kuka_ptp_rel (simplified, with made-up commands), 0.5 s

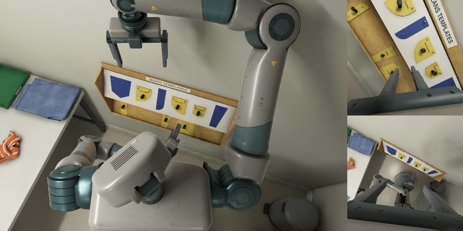R joints 130 11 -85 94 -50 98 -93, 441 38 1500, 0 0 -100, 0 -100 0, 128. L joints 32 16 -103 123 -33 -94 -29, 414 -73 959, 83 -29 -47, 31 -47 83, 43. Torso joints 900. Camera -15 -57 2142, 39 0 -92, -1 -100 0

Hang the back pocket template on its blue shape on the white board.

R: PTP_REL {A1 -0.05, A2 -0.02, A3 -0.03, A4 -0.12, A5 -0.04, A6 0.04, A7 -0.10}
L: PTP_REL {A1 -14.80, A2 -0.54, A3 13.04, A4 -12.96, A5 -8.98, A6 17.86, A7 51.25}
